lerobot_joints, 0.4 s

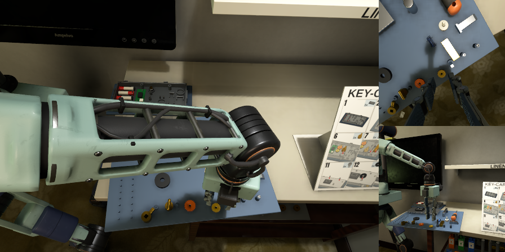R joints 43 55 59 93 -52 63 -56, 566 -46 76, 0 0 -100, 100 -7 0, 32. Torso joints 309. Base. Camera 506 -229 613, -7 59 -81, 99 16 3
{"j1.pos": 43.1, "j2.pos": 55.3, "j3.pos": 59.1, "j4.pos": 92.7, "j5.pos": -52.0, "j6.pos": 63.1, "j7.pos": -55.8, "grip.pos": 24, "t1.pos": 308.8, "forward.pos": 0.0, "left.pos": 0.0, "turn_left.pos": 0.0}

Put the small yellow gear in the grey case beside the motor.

{"j1.pos": 42.8, "j2.pos": 55.4, "j3.pos": 58.7, "j4.pos": 93.2, "j5.pos": -52.5, "j6.pos": 62.3, "j7.pos": -55.2, "grip.pos": 24, "t1.pos": 308.9, "forward.pos": 0.0, "left.pos": 0.0, "turn_left.pos": 0.0}
